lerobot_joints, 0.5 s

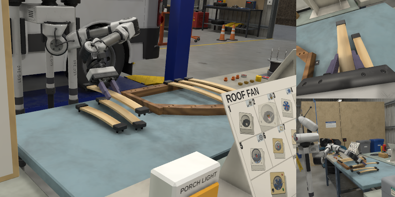R joints -59 106 93 132 134 67 -88, 769 -48 90, 79 -2 -61, -2 -100 0, 38. Torso joints 541. Base. Camera 1738 -782 479, -69 65 -31, 67 74 6
{"j1.pos": -59.1, "j2.pos": 105.7, "j3.pos": 92.6, "j4.pos": 132.3, "j5.pos": 134.0, "j6.pos": 67.1, "j7.pos": -88.4, "grip.pos": 34, "t1.pos": 541.2, "forward.pos": 0.0, "left.pos": 0.0, "turn_left.pos": 0.0}

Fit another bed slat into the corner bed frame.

{"j1.pos": -78.0, "j2.pos": 105.5, "j3.pos": 93.2, "j4.pos": 129.7, "j5.pos": 130.8, "j6.pos": 50.8, "j7.pos": -73.7, "grip.pos": 25, "t1.pos": 541.8, "forward.pos": 0.0, "left.pos": 0.0, "turn_left.pos": 0.0}
